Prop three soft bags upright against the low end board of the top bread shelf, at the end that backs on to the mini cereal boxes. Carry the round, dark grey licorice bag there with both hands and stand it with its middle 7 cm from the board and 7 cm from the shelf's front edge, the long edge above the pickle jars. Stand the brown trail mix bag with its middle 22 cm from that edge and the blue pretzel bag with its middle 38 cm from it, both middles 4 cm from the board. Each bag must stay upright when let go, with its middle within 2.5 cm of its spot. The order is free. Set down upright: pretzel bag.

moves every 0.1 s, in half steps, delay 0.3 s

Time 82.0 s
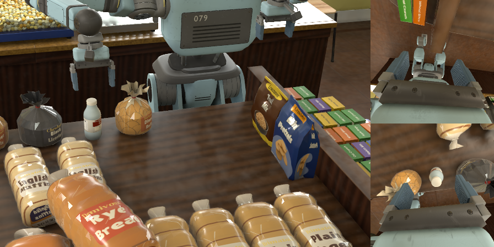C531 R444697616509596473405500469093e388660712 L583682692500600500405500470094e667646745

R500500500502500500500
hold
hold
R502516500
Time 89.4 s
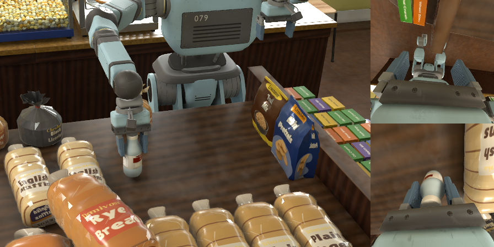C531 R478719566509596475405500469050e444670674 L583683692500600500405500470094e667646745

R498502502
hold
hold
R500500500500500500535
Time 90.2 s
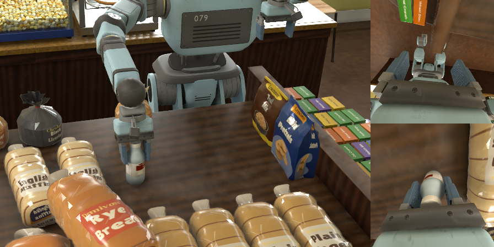C531 R479722564509596474405500469056e451674673 L583683692500600500405500470094e667646745

hold
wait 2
R500478500
R500450500
R502420500
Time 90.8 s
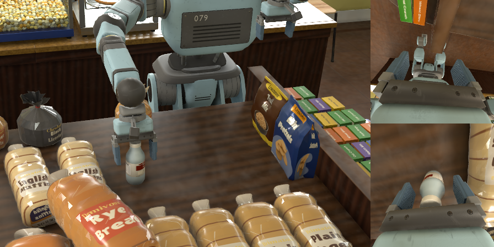C531 R479722564509596474405500469085e451674673 L583683692500600500405500470094e667646745

R498400502498500500500
R486398511
R466408521496502499500
R438440537491502498500e393448538
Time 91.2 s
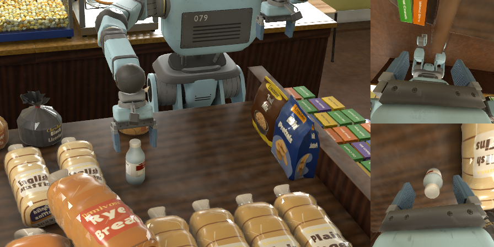C531 R479709563509596474405500469085e453670673 L583683692500600500405500470094e667646745

R417472552489500496460
R408492559491500494460
R408498559489502496460
R410502559489502496460
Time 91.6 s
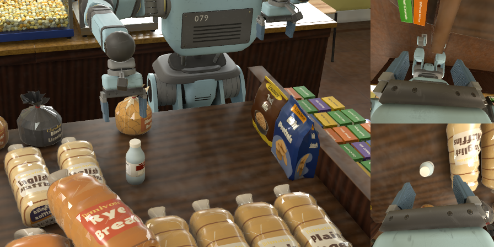C531 R470692570509595469405499470085e441659678 L583683692500600500405500470094e667646745

R410500561489500496460
R408500559489500496460
R410500559489500496460e411522573
R410500559489502496460
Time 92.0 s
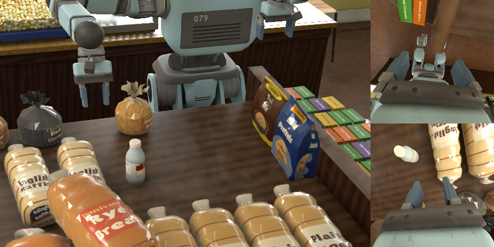C531 R449691583512591461404500471045e411657692 L583683692500600500405500470094e667646745

R410500559491502496500
R410500557491500496460
R410500557489500496500
R410500559489502498500
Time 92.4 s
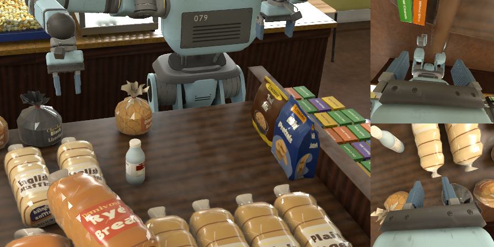C531 R429691597514587452404500472030e390663709 L583682692500600500405500470094e667646745

R408498559489502498500
R410498557489500496500
R411500557489500496500
R410500559489502496500
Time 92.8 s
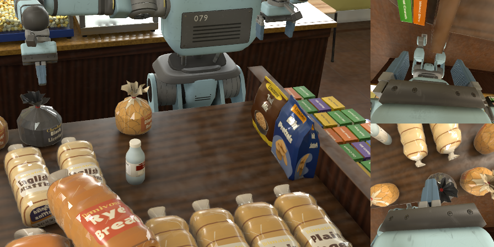C531 R409691610515582445404500473000e376675726 L583683692500600500405500470094e667646745

R413504554489502496500
R431532532491500498500e489550547
R453566508494500499500e494538532
R482588479e498516513
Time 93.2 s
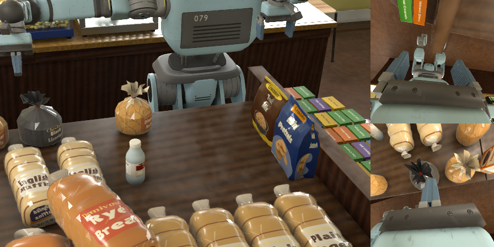C531 R388691623518576438404500473000e368689743 L583683692500600500405500470094e667646745

R503594465
R510576467
R506554478
R504526489
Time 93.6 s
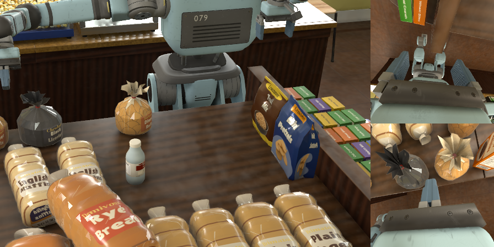C531 R380706623518573435404500473000e366696750 L583682692500600500405500470094e667646745

hold
hold
hold
R504512489
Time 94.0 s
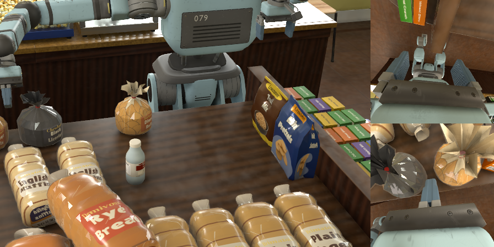C531 R381716619518574435404500473000e367694748 L583683692500600500405500470094e667646745

R509526476
R511538465
R512544461
R509538465
R507528474
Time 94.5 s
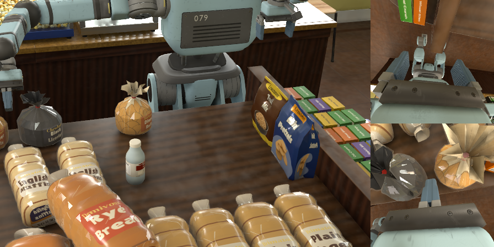C531 R382718616518574435404500474000e367692746 L583682692500600500405500470094e667646745

R506522480498500500500
R507518484
R515512495500502500500
R526504507500504500514
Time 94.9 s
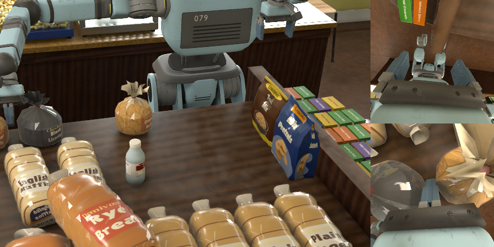C531 R385727608518574435404500474000e370687738 L583683692500600500405500470094e667646745

R536500517500510500500
R546500525500518500528
R547498531502526500500
R543498532504530501500
